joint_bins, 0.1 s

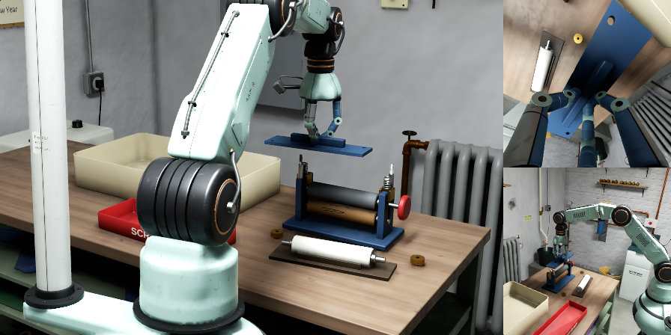R joints -1 37 65 0 74 6, 610 14 230, 0 0 -100, 100 -8 0, 6, tips 0 -19 146, 4 5 145, -5 5 144. Torso joints 320. Base. Camera -835 -469 638, 87 39 -30, 41 -91 0

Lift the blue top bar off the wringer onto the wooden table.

121 130 122 129 132 106 84 128 128 128 128 128 128 128 128 128 128 128 128 128
